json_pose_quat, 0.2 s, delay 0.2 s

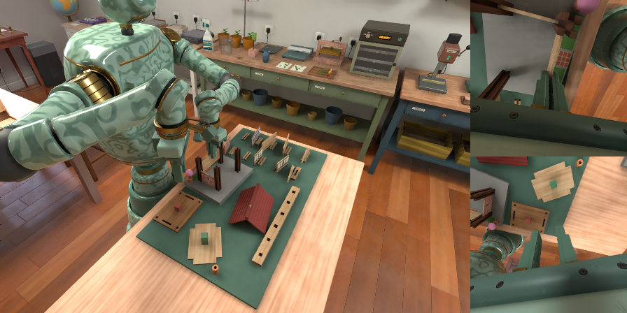R 374 -360 277, -1 0 -100, 24 -97 0, 24. L 348 -73 103, 1 1 -100, -94 35 0, 3. Base. Camera 619 -767 710, -19 74 -64, 97 26 1
{"right": {"position": [0.374, -0.360, 0.277], "rotation": [0.001, -0.992, -0.122, 0.005], "gripper": 0.024}, "left": {"position": [0.348, -0.073, 0.103], "rotation": [0.004, -0.571, 0.821, 0.002], "gripper": 0.003}, "base": [0.000, 0.000, 0.000]}

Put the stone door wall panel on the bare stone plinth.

{"left": {"position": [0.348, -0.073, 0.076], "rotation": [0.005, -0.571, 0.821, 0.001], "gripper": 0.000}}
